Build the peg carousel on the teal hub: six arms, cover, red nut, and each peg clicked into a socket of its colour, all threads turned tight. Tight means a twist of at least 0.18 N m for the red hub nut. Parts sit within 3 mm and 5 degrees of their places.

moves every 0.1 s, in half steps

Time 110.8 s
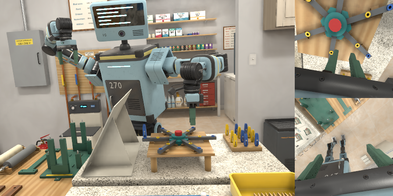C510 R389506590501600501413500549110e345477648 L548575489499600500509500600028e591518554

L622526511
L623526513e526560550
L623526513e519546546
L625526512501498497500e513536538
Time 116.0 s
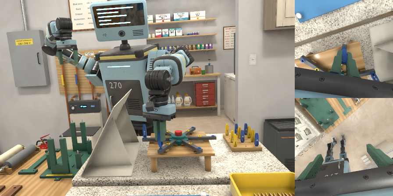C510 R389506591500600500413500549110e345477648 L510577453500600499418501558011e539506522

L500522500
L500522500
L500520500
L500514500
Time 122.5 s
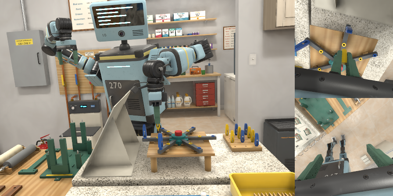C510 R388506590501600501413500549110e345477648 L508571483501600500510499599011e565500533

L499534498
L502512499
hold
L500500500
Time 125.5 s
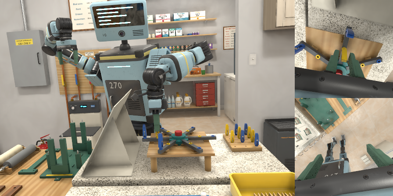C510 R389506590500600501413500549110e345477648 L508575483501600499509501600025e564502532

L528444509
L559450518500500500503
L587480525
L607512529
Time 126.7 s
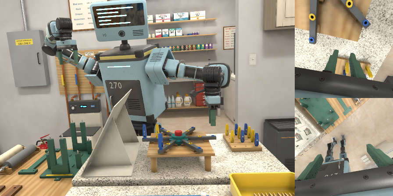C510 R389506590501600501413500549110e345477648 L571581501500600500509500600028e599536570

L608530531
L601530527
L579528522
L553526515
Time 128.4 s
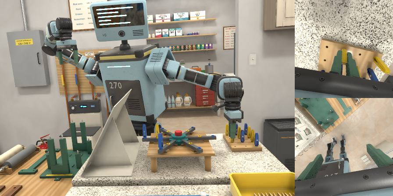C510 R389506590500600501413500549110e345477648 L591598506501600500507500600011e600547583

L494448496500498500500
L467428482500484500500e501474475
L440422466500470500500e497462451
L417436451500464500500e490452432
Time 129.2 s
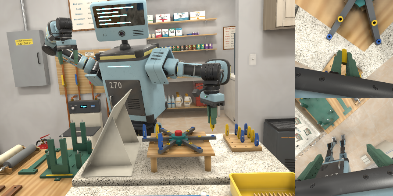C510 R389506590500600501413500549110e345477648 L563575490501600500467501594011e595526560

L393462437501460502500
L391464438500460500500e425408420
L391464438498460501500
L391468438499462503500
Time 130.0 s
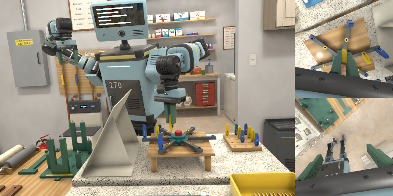C510 R388506590500600501413500549110e345477648 L519567465501600500420501560011e558499530

L483552488
L501534497
L503512501499500503500
hold
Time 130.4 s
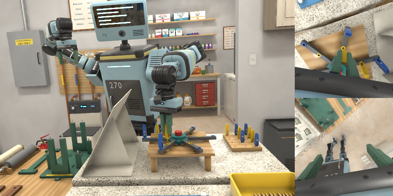C510 R389506590500600500413500549110e345477648 L517574464501600500419501558011e555501528

hold
L502506499499498498500
L504512498
L504514498500498500500
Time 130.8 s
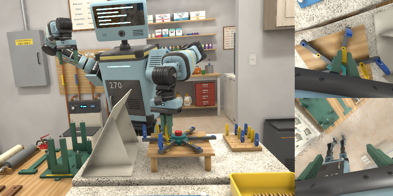C510 R389506590500600501413500549110e345477648 L517575464501600499418501557011e555502528

L502514499
L500516500
L500518500
L500522500
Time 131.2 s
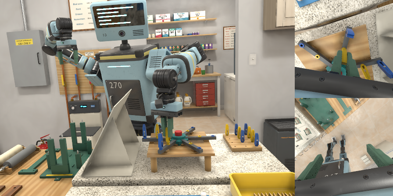C510 R389506591500600500413500549110e345477648 L517578464501600499418501557011e555503528

L498522501
L498522501
L498512501
L498502501
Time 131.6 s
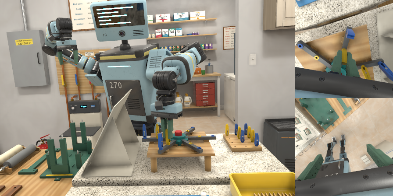C510 R389506591501600501413500549110e345477648 L517579464501600499418501557011e555503528

L498494501
L496492502
L496492502
L498494501500500500500
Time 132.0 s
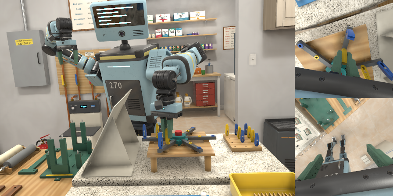C510 R389506590500600501413500549110e345477648 L517578464501600500418501557011e555503528

hold
hold
L497502499
L497506499500500500514
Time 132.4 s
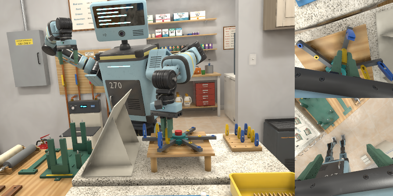C510 R389506590500600500413500549110e345477648 L517578464501600500418501557011e555503528

hold
hold
L500502500
hold
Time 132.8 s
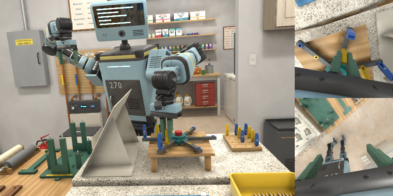C510 R389506590500600501413500549110e345477648 L516579464501600500418501557021e554503527

hold
L502496499
L500472500
L506450504500502500503
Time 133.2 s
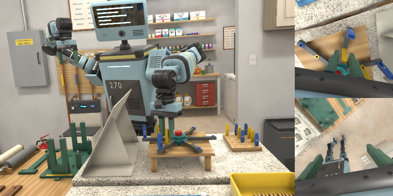C510 R389506590500600501413500549110e345477648 L517577464501600500418501557025e555502528

L533444518500512500500
L566454533500524500500
L595482546500532500500
L609514553500536500500e600540557
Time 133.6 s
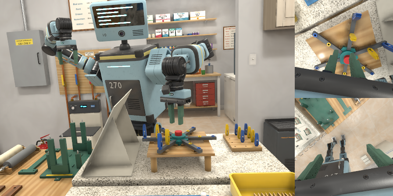C510 R388506591501600501413500549110e345477648 L529567470501600499427501569028e569500536

L613528553502538499500e596558563
L611530554502538499500
L610528555500538500500
L613532557500540500500
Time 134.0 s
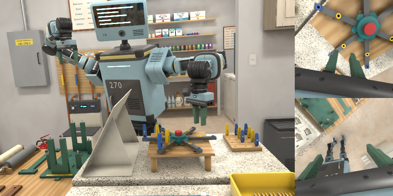C510 R389506590501600501413500549110e345477648 L554574482500600499450501587028e589515551

L612530555502540499500
L614530555501538497500
L612528555501538497500
L610528556502538499500e519568568
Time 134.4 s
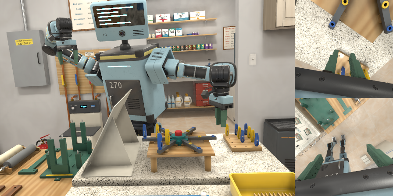C510 R389506590501600501413500549110e345477648 L578580493500600499478501598028e598536568

L610530555500538500500e516548567
L606530552499536498500
L582526539501528497500
L557524526501518497500
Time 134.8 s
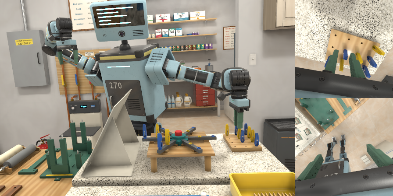C510 R389506591500600500413500549110e345477648 L599586504500600500504500600028e600544580

L528514513499510498500
hold
hold
L499500498
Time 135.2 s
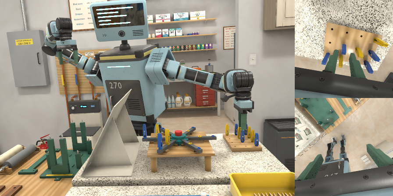C510 R389506590500600501413500549110e345477648 L603588506501600499509501600028e601545582

L500504500
L502522499
L502540499500498500500
L500548500
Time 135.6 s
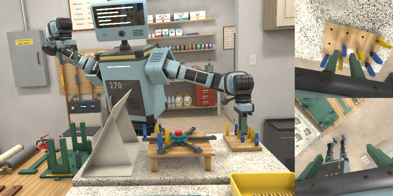C510 R389506590500600501413500549110e345477648 L603593506501600499508500600028e600546583

L499544498500500500472
L499526498
hold
hold
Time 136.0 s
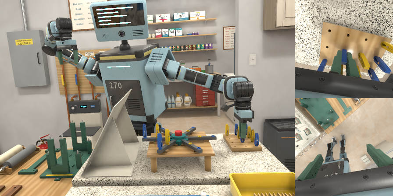C510 R389506590500600501413500549110e345477648 L603599505501600500508500600012e600548583

L500496500
L500474500
L500446500
L491414500500504500500
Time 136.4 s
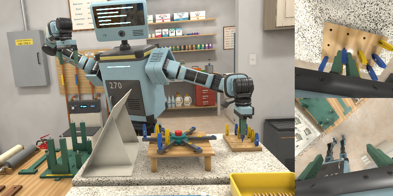C510 R389506590500600501413500549110e345477648 L603593505501600499508501600011e600547583

L477398502502512499500e509462491
L440414504502526499500e509460491
L403446506503538501500e503476488
L382472507501542502500e499486483
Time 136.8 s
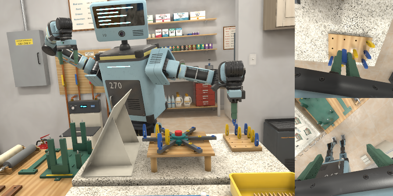C510 R389506591500600501413500549110e345477648 L590575506501600499526500597011e602540580

L375490508500542500500
L374496509500544500500
L371494508501544502500
L371496508501544502500
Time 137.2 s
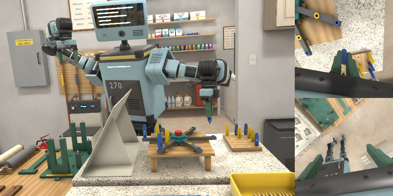C510 R389506590500600501413500549110e345477648 L563573509501600499555500583011e600536574

L373496507501542502500
L370496506501542502500
L370496506501544502500
L373496507501544502500
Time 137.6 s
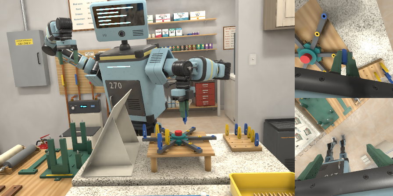C510 R389506590500600501413500549110e345477648 L536572511501600500579499561011e595524559

L380498508501540502500
L408508506498530501500
L440516504498520501500
L470512501
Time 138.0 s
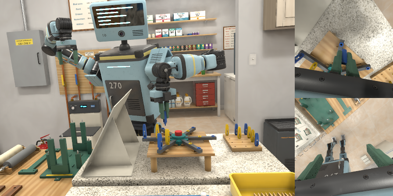C510 R388506590500600501413500549110e345477648 L516574512502600499591499542011e584512547

L491506500501502502500
L500502500
hold
hold
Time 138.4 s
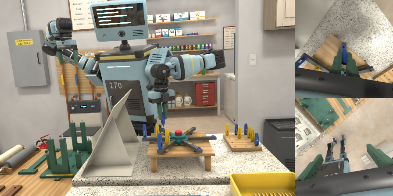C510 R389506590500600501413500549110e345477648 L515574512501600500591499541011e584511546

L498504501
L495510504
L497512504
L500514500
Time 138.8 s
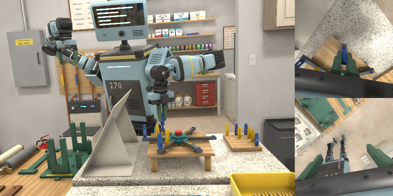C510 R389506590500600501413500549110e345477648 L514576513501600500591499541011e583511545

L499516498
L499518498
L499520498
L502522499
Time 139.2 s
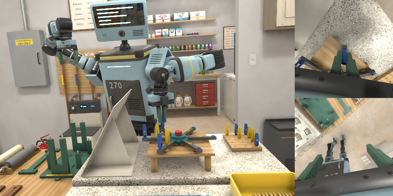C510 R389506591500600500413500549110e345477648 L514579513501600500591499541011e583511545

L502520499
hold
L502502499
L502494499
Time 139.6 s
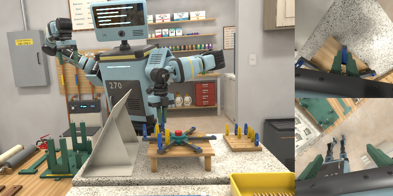C510 R388506590501600501413500549110e345477648 L514579513501600500591499541011e583511545

L500492500
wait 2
L500498500
hold
L500502500
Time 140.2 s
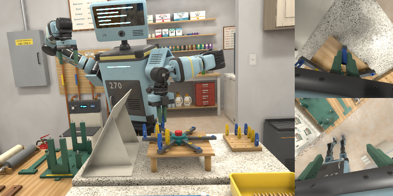C510 R389506590500600501413500549110e345477648 L514578513501600500591499541011e583511545

L500506500500500500514
L500506500
hold
hold
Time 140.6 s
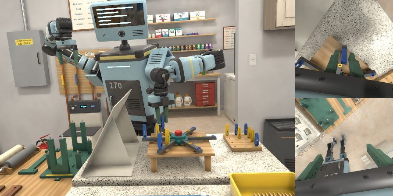C510 R389506590500600501413500549110e345477648 L514579513501600500591499541025e583511545

L500496500
L500476500
L504454500500498500503
L531444494500490500500
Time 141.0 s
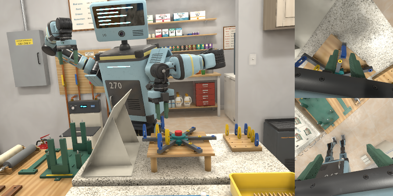C510 R389506590500600501413500549110e345477648 L515572513501600500591499542028e584511546

L561448489500482500500
L590476484500474500500
L608506480500468500500
L616524479502464499500e541568560
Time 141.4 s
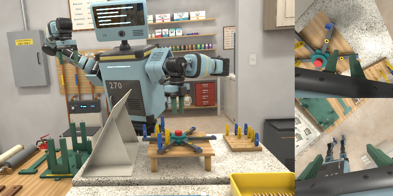C510 R389506590501600501413500549110e345477648 L535568509500600500580500560028e593521556

L616528479502464499500e531556556
L618528478499464498500
L616528479499464498500
L615526477499464498500
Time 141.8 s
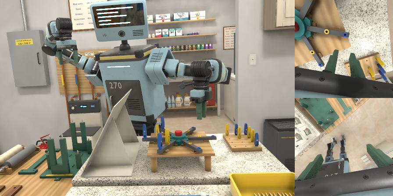C510 R389506590501600501413500549110e345477648 L560574504500600500561500579028e598533568

L615526477499464498500
L615526477500464500500
L616528479500464500500e505506515
L615528477499466498500
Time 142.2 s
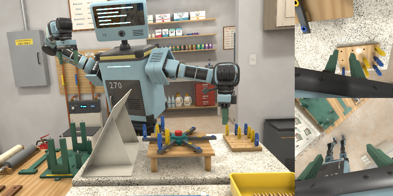C510 R389506590500600500413500549110e345477648 L585580498499600500538500593028e600537573

L617526476499466498500
L613528478499466498500
L603528478499468498500
L580526482499474498500
